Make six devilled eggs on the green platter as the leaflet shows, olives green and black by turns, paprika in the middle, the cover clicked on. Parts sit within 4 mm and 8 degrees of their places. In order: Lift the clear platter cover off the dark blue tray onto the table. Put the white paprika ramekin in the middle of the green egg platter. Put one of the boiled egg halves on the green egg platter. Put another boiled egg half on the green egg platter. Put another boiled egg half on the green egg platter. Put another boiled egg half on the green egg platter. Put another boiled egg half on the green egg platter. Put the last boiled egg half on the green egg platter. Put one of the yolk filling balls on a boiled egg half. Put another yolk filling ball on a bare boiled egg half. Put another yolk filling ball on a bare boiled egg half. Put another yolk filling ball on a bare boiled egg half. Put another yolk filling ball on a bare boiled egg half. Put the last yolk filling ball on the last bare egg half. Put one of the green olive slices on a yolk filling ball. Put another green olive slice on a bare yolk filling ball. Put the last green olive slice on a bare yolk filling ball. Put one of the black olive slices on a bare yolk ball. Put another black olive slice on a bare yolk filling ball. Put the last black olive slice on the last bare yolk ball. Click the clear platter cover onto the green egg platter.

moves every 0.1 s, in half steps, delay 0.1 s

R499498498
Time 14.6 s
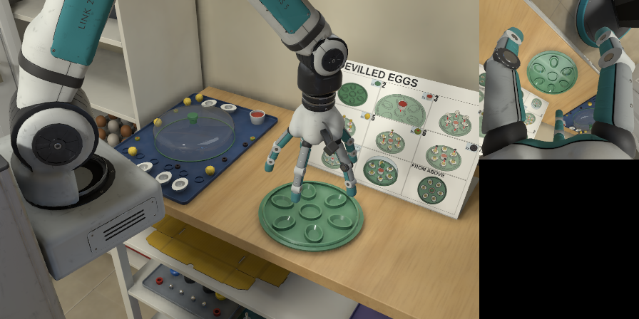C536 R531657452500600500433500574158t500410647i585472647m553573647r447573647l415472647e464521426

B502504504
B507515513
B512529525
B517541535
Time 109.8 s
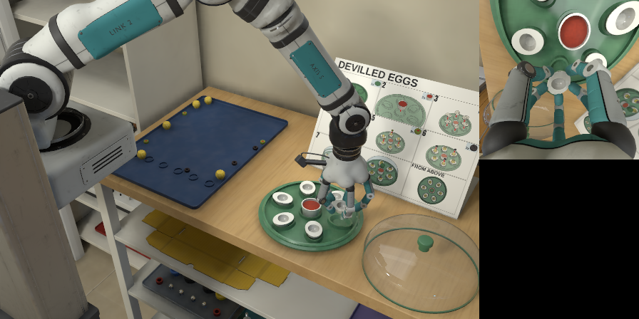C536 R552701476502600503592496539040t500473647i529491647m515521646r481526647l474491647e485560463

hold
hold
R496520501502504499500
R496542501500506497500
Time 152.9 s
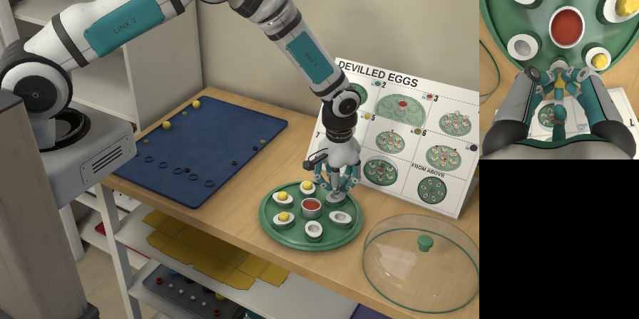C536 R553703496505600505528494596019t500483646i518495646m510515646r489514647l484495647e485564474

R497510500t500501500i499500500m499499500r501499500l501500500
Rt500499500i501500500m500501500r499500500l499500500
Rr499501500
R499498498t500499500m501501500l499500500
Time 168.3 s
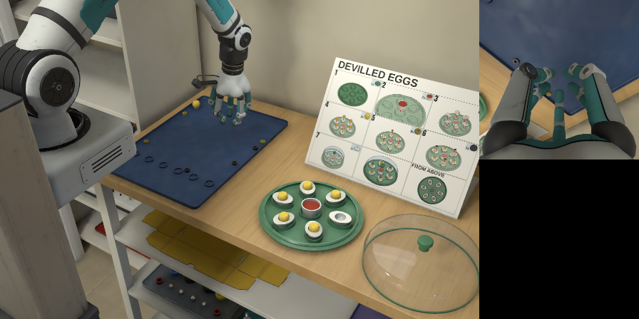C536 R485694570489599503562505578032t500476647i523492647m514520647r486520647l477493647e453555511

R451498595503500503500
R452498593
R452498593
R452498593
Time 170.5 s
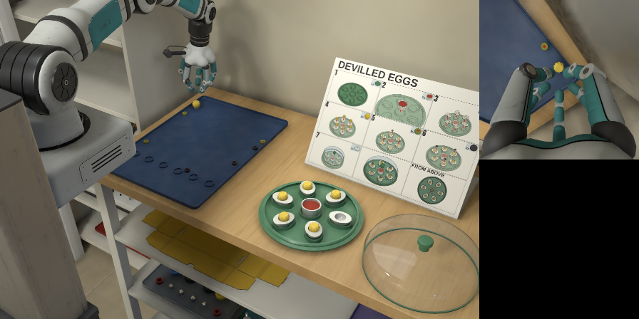C536 R460696622486599504562505578032t500476647i523492647m514520647r486520647l477493647e437589533

R492536499
R490550500
R492554499
R495546497
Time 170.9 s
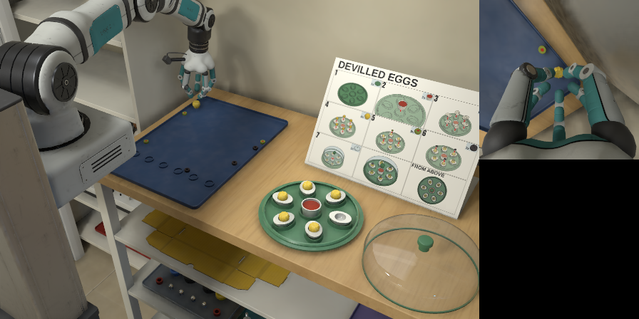C536 R458703623486599504562505578032t500476647i523492647m514520647r486520647l477493647e437595534

R499530496
R500512497
hold
hold
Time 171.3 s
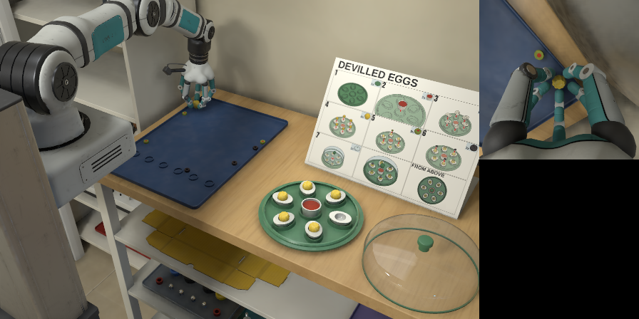C536 R458711623486599504562505578032t500476647i523492647m514520647r486520647l477493647e436603534

Rt500502500i498501500m499498500r501498500l503501500
Rt500505500i495502500m497495500r503496500l506502500
Rt500505500r503496500
Rt500505500i495502500m496495500r503496500l506502500
Rt500505500i495502500m496495499r503495500l506502499
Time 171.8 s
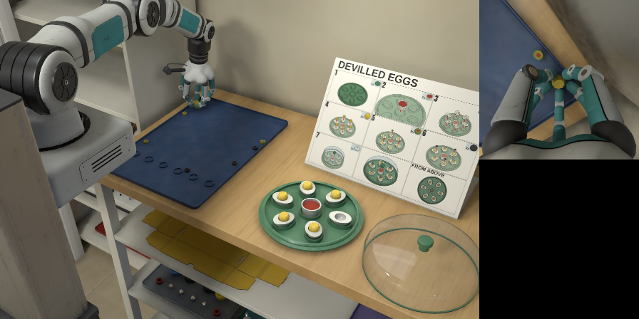C536 R458711623486599504562505578027t500479647i521493647m513517647r488518647l480494647e436603534

Rt500505500i495502500m499499499r503495500l502500499
Rt500501499i499500499m498498498r501498499l503501498
Rt500504497i495501496m495494496r504495496l508502496
Ri495501497
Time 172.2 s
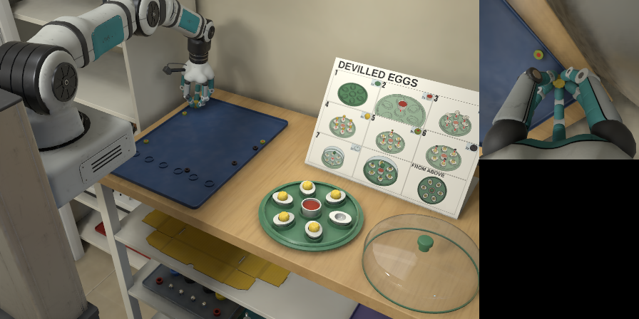C536 R458710623487599504562505578020t500482647i517495647m511515647r489515648l483495647e436602534

Rm496495497l507502497
hold
hold
R502480496
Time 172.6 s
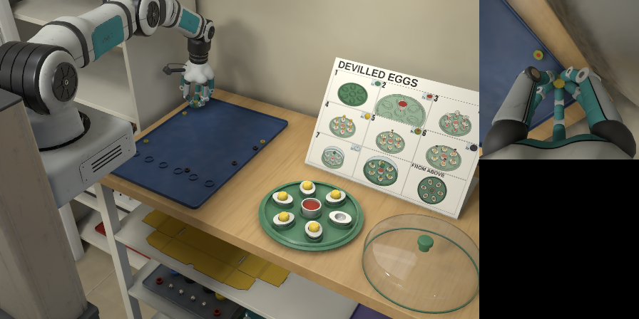C536 R458711623486599504562505578019t500482647i517495647m510514647r490514647l484495647e436603534

R505460491
R520448468
R536448440
R551458420m497496498l505503497
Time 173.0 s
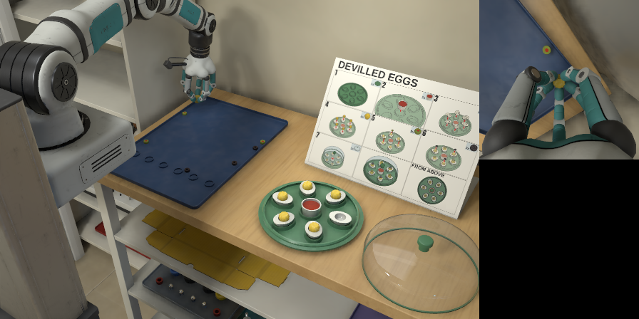C536 R459704620487599504562505578019t500482647i517495647m510514647r490514647l484495647e438593533

R557472409499500498500
R562484405
R562488405499500498500
R561494404
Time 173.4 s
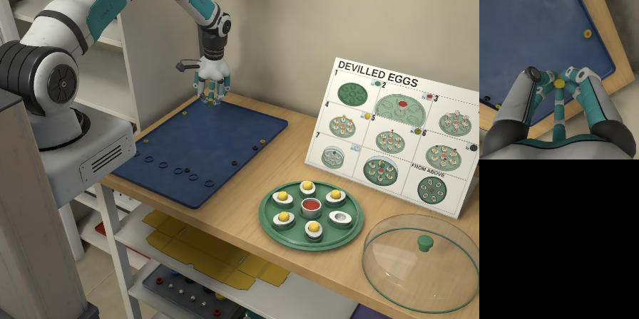C536 R473698599487599504562505578019t500482647i517495647m511514647r490515647l484495647e444573526

R559496405499500498500
R560496406
R562496405499500498500i494502497m496496498l505501498
R562498405
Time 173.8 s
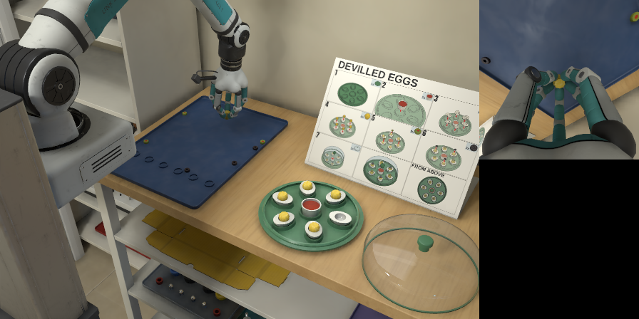C536 R484697581488599504562504578019t500482647i517495647m511514647r490515647l484495647e452563517

R561498404499500498500
R562498405497500497500
R561498404
R559498405499500498500
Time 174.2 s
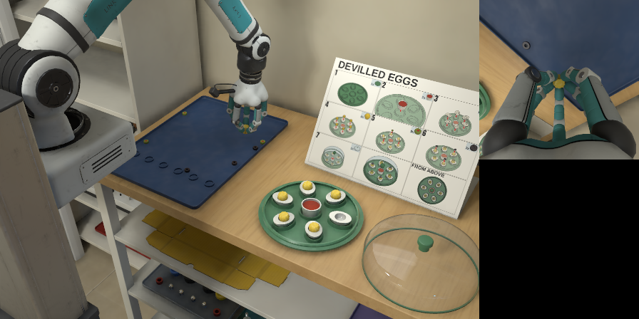C536 R498697561489599504562504578019t500482647i517495647m510514647r490515647l484495647e460558508

R559498405
R560498406499500498500
R560498406
R560498406497500497500
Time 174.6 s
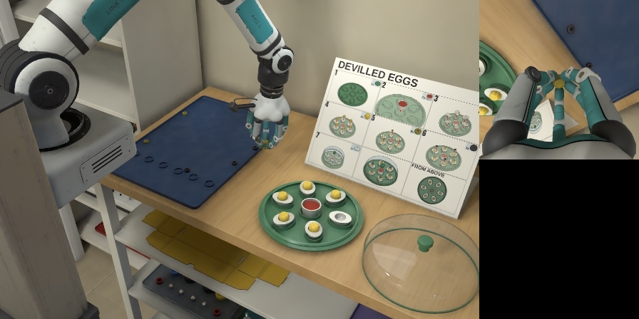C536 R513697538490599503562504578019t500482647i517495647m510514647r490515647l484495647e467555498

R559498405
R559498405
R560498406500500497500
R560500406
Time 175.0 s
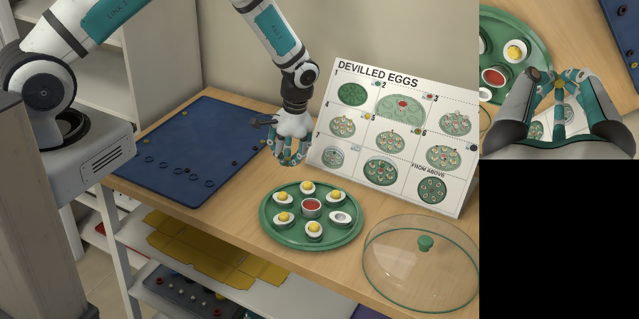C536 R524697519491600503562504578019t500482647i517495647m510514647r490515647l484495647e474555487

R559500405
R560498406497500497500
R559498408
R559498408
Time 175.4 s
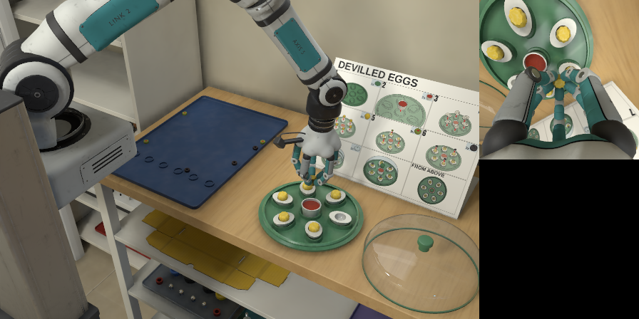C536 R539697496493600503562503578019t500482647i517495647m510514647r490515647l484495647e480556475

R557500409
R547506425i494501497l505503498
R532510445
R516508472
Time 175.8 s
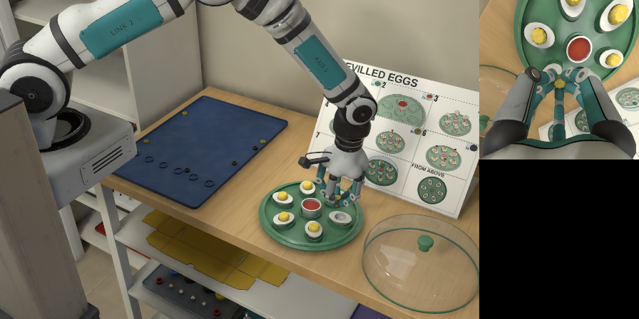C536 R551698478493600502562503578019t500482647i516495647m510514647r490515647l484495647e486561465

hold
R497498500
hold
hold
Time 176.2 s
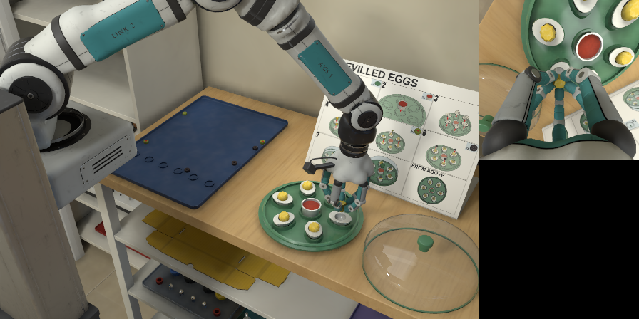C536 R552699476493600502562503578019t500482647i516495646m510514647r490515647l484495647e487563463

hold
R496498501
R494498502
hold
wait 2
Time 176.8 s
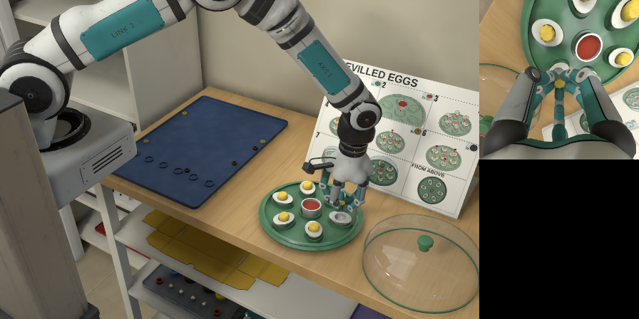C536 R552699477493600502562503578019t500482646i516495646m510514647r490515647l484495647e487563463

R497516500
R497534500i495502497l505501497
R497534500
R497522500t500503499i496501498m497497498r502497498l504501498
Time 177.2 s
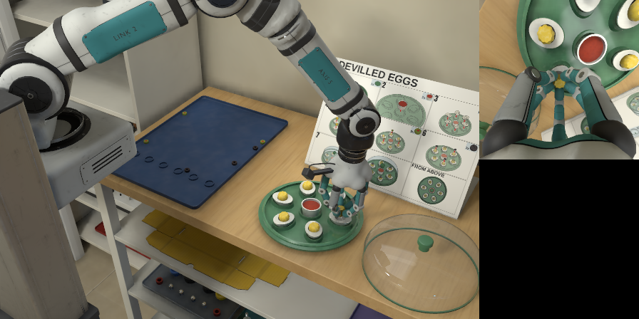C536 R552704477493600502562503578019t500483646i516495646m510514647r490515647l484495647e488565464

R497510500t500501500i499500500m499499500r501499500l501501500
R497502500t500499500i500499500m501500500r500501500l499500500
Ri501500500m501501500r500501500
Rt500499500i501500500r500501500l499500500
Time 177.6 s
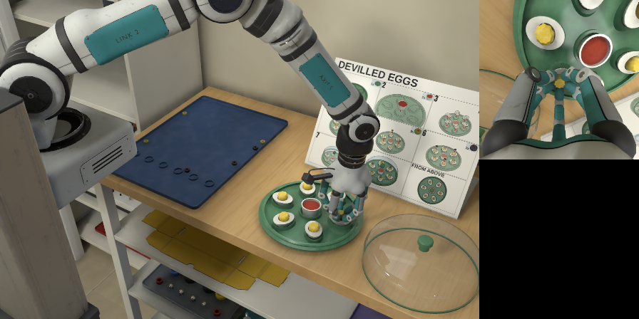C536 R552706477493600502562503578021t500482647i517494647m511515648r489515647l483495648e489568464

Rt500499500i501500500m500501500r499501500l499500500
Rt500497500i503499500m502503500r498502500l497499500
Rt500495500i505498500m503505500r497504500l494498500
hold
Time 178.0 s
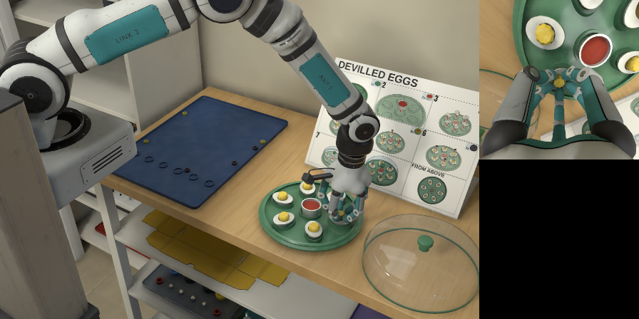C536 R552706477493600502562503578025t500479647i519494647m512516647r488517647l481494647e489568464

Rm502502500r498502500l497499500
hold
Rm500500499l500500499
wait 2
R494476505
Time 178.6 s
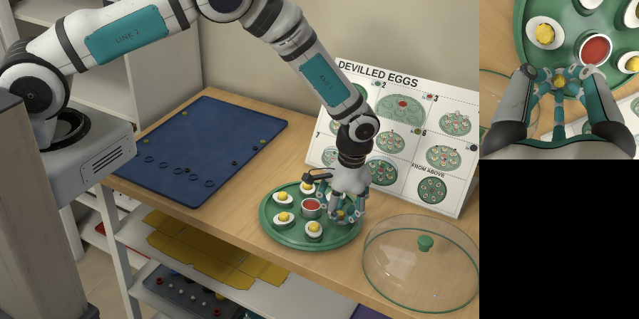C536 R552706477493600502562503578032t500476647i523493647m514519647r486519647l477493646e489568464

R489456515
R472456544
R453472572
R447484587499500498500
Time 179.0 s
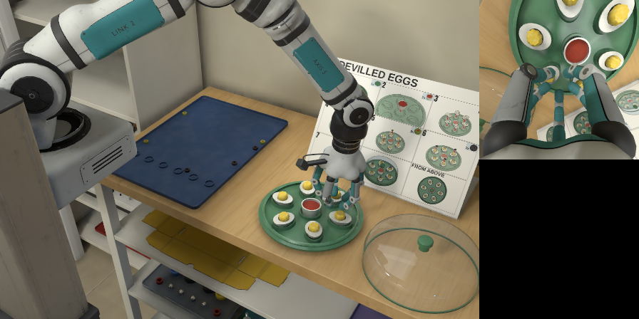C536 R548699483493600502562503578032t500476647i523493647m514519646r486519647l477493646e486562466

R446490588500500497500
R446494588500500497500
R445496587500500497500
R446498588
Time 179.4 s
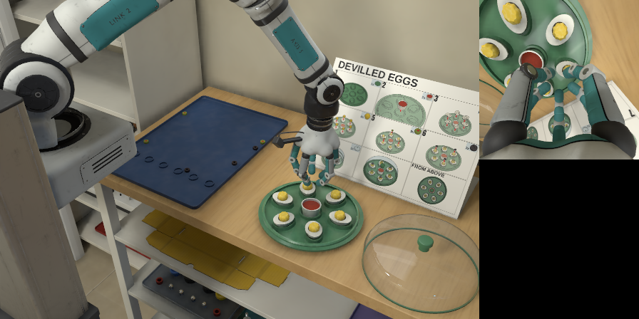C536 R537698503495600501562502578032t500476647i523493647m514519646r486519647l477493646e480557477

R446498588499500498500
R446498588500500497500
R443498588500500497500
R445498587
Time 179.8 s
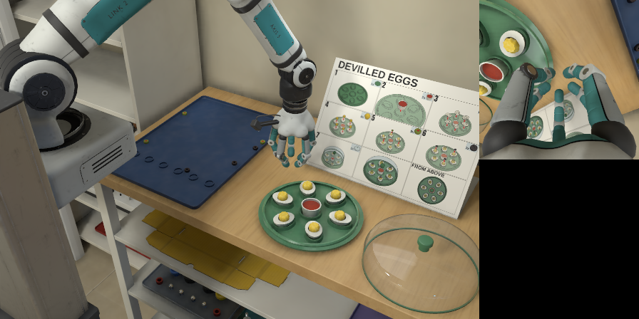C536 R525698523497600501563501578032t500476647i523493647m514519646r486519647l477493646e474555488

R446500588502500499500
R447504587500500497500
R446506586
R446512586
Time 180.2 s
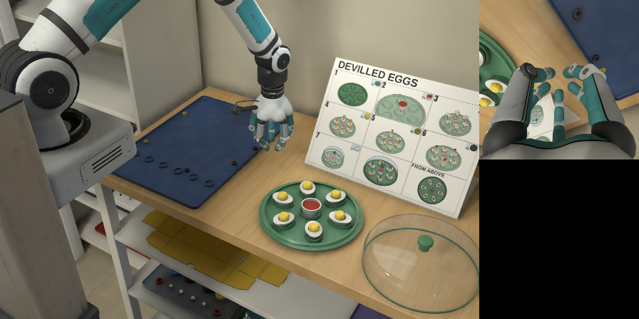C536 R514699543499600500563501578032t500476647i523493647m514519646r486519647l477493646e467556499

R451520579502500499500
R465528558
R478530536
R491518515
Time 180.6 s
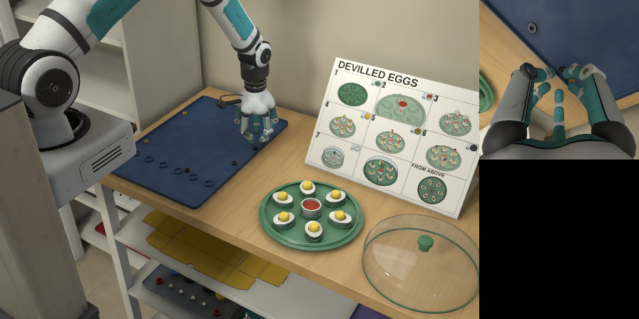C536 R505704558500600500563500578032t500476647i523493647m514519646r486519647l477493646e461562509

R497504503
hold
R500498497500500500500
hold
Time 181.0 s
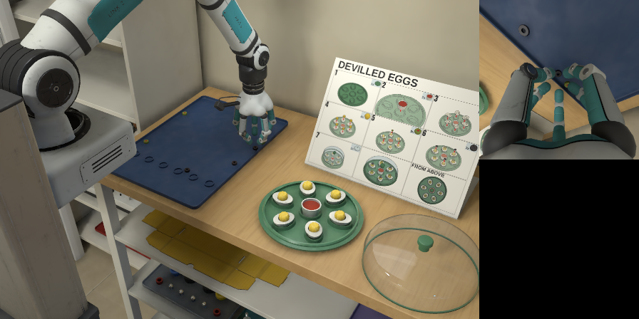C536 R504706560500600500563500578032t500476647i523493647m514519646r486519647l477493646e461564511

hold
Rt500508500i500501502m500500502r500500502l500501502
Rt500524497i501502504m500500505r500503505l499502505
Rt500540489i501503507m500501508r500504507l499504507
Rt500540485i501503506r502502506l493503507
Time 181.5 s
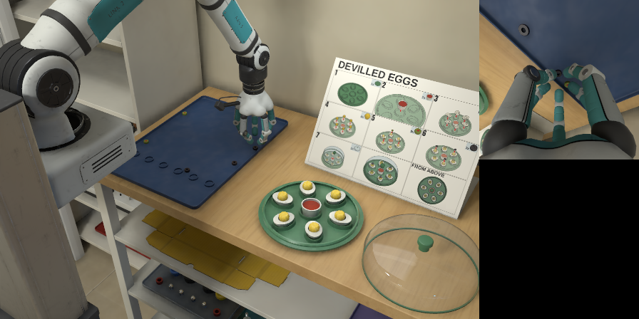C536 R504706560500600500563500578028t500484647i524493649m515520649r485520649l476494649e461564511

Rt500527486i502502504m498499503r503498503l501504503
Rt500513491i499502501m497496500
Rt500502499i497501500m499499500r502498500l502502500
Rt500496504i495501496m499498498r501498497l503500498
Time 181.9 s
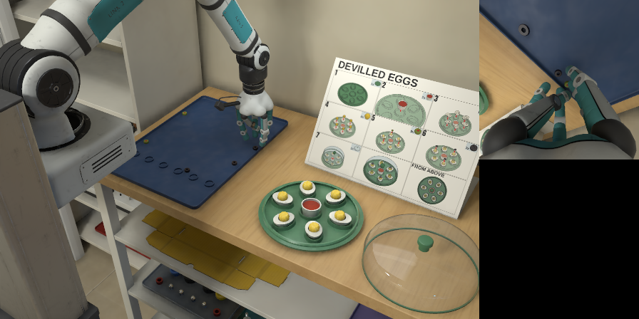C536 R504706560500600500563500578033t500523632i527496655m514521655r487522655l473498655e461564511

Rt500489508i493500485m498497486r502496486l505499486
Rt500486509i497497467m500499468r499497468l505496468
Rt500483510i506494460m503503461r496502461l497494459
Rt500486509i510494469m504507469r496506469l492494468
